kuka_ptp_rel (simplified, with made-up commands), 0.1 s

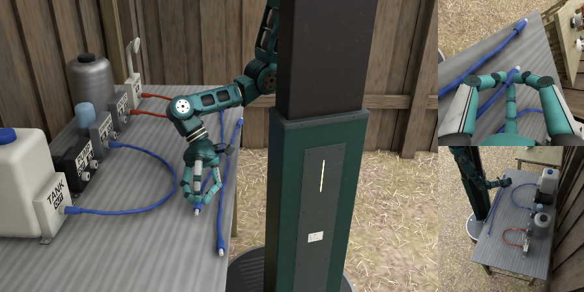R joints -102 9 78 37 -105 -8, -152 333 43, -69 25 -68, -3 93 37, 15, tips 0 -18 151, 10 6 149, -15 8 151. Torso joints 789. Base. Camera -1008 478 686, 85 -20 -49, -25 -97 -3

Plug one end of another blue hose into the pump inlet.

PTP_REL {A1 0.03, A2 -0.07, A3 0.11, A4 0.01, A5 -0.03, A6 -0.01}
GRIP(0.0)
SET_middle({middle_x 0.0, middle_y -1.0, middle_z 0.1})
